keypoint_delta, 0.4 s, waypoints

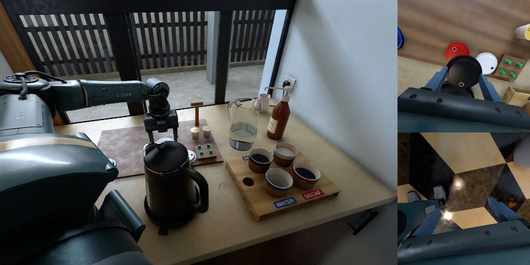R 302 934 -293, 1 100 -1, 73 -1 -68, 110. L -128 446 540, 1 100 0, 97 -1 24, 72. Base. Head 44 37. Camera 1423, 0 60 80, 100 0 0

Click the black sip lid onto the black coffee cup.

R500501500 L646462487497500500506501500 B500500500
